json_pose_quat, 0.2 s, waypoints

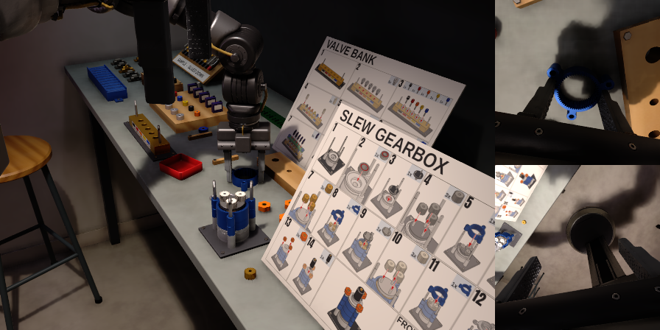R 367 -19 444, 0 0 -100, -25 -97 0, 110. L 462 573 16, 0 0 -100, 99 -15 0, 58. Camera 385 -447 567, 7 89 -46, 100 -9 -1
{"right": {"position": [0.367, -0.019, 0.444], "rotation": [0.000, -0.992, 0.126, 0.002], "gripper": 0.110}, "left": {"position": [0.462, 0.573, 0.016], "rotation": [0.002, 0.757, 0.653, 0.001], "gripper": 0.058}}

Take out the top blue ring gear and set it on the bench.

{"left": {"position": [0.463, 0.573, 0.014], "rotation": [0.000, 0.756, 0.655, 0.002], "gripper": 0.052}}
